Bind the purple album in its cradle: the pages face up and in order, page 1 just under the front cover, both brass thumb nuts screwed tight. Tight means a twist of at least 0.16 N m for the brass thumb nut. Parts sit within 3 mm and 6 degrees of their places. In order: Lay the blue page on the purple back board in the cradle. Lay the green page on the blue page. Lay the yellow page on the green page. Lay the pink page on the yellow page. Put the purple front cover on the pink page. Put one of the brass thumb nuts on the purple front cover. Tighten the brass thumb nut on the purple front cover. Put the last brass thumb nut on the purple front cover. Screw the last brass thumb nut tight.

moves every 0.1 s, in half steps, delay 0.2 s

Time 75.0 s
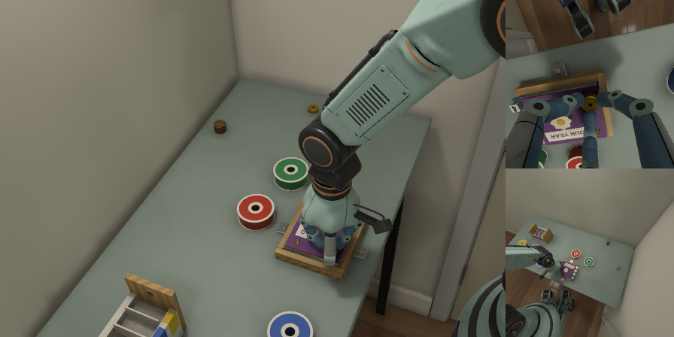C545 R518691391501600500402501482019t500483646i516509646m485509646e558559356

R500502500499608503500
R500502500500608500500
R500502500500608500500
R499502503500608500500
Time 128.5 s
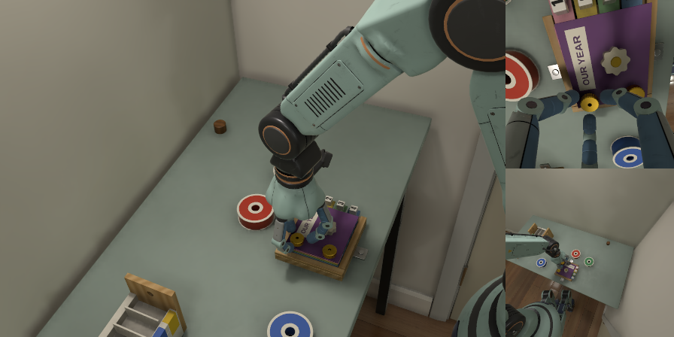C545 R504690398501600500546499411032t500476647i521512646m479512646e550563362

hold
hold
R500498500500506500500t500505500i496498500m504498500
R501498502500510500500
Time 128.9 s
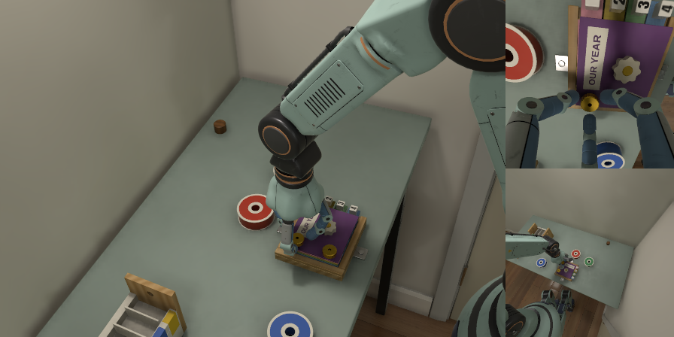C545 R504690398501600500562499421032t500476647i521512646m479512646e549563362

R499500503501518502500t500505500i496498500m504498500
R498500501500532500500t500505500i496498500m504498500
R500500500500564500500t500505500i496498500m500499500
R500500500500592500500t500502499i497499499m503498499
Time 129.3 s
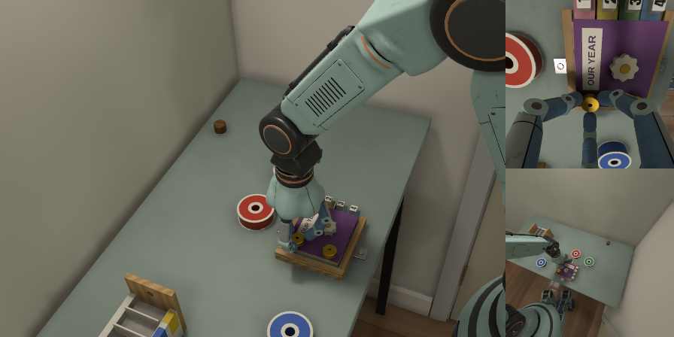C545 R504690398501600500549499413023t500482647i517510647m483510647e550563362

R500500500500604500500t500506496i491496495m509494495
R500502500500608500500t500510494i486492492m515491492
R500502500500608500500t500512494i486492492m515491491
R500500500500608500500t500510495m514491492
